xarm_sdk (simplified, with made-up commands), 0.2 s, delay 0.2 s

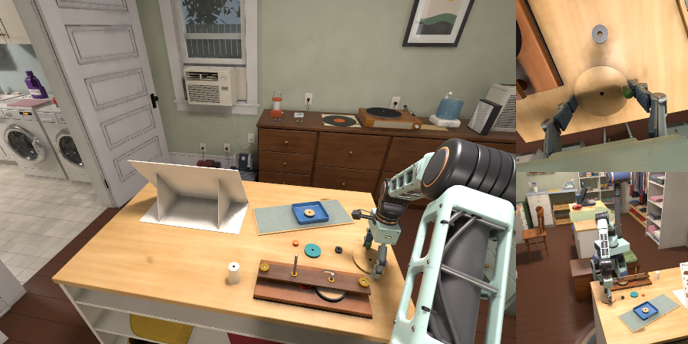R 530 -274 14, 0 1 -100, 98 -21 -1, 109. Base. Camera 10 131 685, 85 -4 -52, -4 -100 0
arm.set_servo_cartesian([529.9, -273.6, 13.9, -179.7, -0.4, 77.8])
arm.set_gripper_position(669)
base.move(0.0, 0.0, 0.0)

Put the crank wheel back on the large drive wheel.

arm.set_servo_cartesian([528.7, -270.0, 38.2, -179.7, -0.4, 77.8])
arm.set_gripper_position(598)
